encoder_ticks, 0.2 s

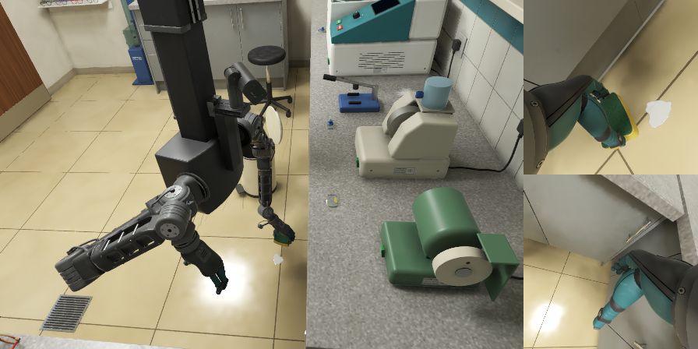R joints 98 116 -58 138 -70 103 -154, 234 -417 853, -34 -1 -94, 94 -1 -34, 96, tips 15 -12 123, 21 106 124, 4 106 125, -13 107 122. L joints -9 41 -73 70 -55 -39 122, 145 311 107, -7 9 -99, -100 -1 7, 79, tips 15 1 124, 21 -93 125, 4 -92 125, -13 -89 121. Torso joints 23. Base. Camera 665 -821 1663, -36 67 -65, 91 41 -8
3160,3366,1387,3620,1251,3216,290,96,15,-12,123,21,106,124,4,106,125,-13,107,122,1948,2512,1219,2839,1425,1605,3441,79,15,1,124,21,-93,125,4,-92,125,-13,-89,121,23,0,0,2048

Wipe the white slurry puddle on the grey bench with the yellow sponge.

3160,3367,1385,3621,1250,3214,290,96,15,-12,123,21,106,124,4,106,125,-13,107,122,1980,2409,1208,2643,1317,1653,3566,63,15,-3,124,21,-90,126,4,-91,125,-13,-87,121,24,0,0,2048
